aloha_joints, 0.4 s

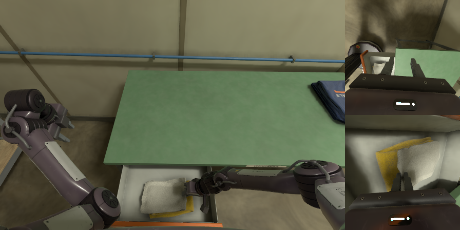R joints 41 29 -109 67 -16 2 121, 333 -62 725, 0 50 -86, 1 86 50, 8. L joints 21 -10 44 106 -40 -115 -95, 467 393 1072, 14 -1 -99, 99 -1 14, 45. Torso joints 911. Base. Head 0 52. Camera 131 0 1614, 61 0 -79, 0 -100 0
[0.375, -0.171, 0.763, 1.857, -0.703, -2.006, -1.659, 0.41, 0.713, 0.498, -1.910, 1.172, -0.286, 0.040, 2.115, 0.07, 0.911, 0.000, 0.000, 0.000, 0.000, 0.907]

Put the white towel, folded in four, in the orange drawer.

[0.375, -0.170, 0.763, 1.857, -0.703, -2.005, -1.659, 0.41, 0.677, 0.468, -1.909, 1.071, -0.265, 0.094, 2.087, 0.04, 0.911, 0.000, 0.000, 0.000, 0.000, 0.907]
